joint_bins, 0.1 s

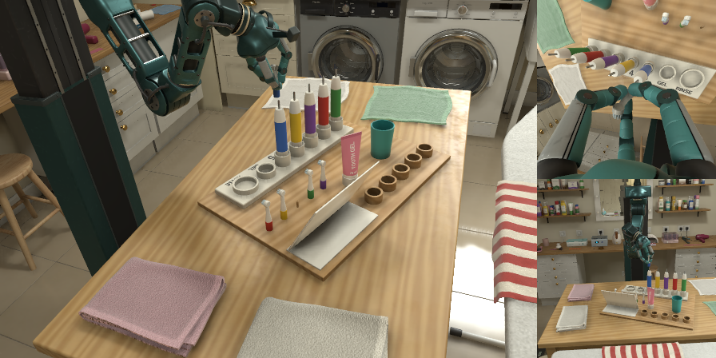R joints 19 29 120 57 -104 155, 516 3 248, 21 31 -93, -64 -67 -37, 6, tips 0 -7 151, 11 6 152, -12 7 152. Torso joints 726. Base. Camera 840 -862 635, -32 75 -58, 94 34 -8

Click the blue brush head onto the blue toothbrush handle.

128 127 127 128 130 127 0 128 128 128 128 129 128 128 128 128 128 128 128 128
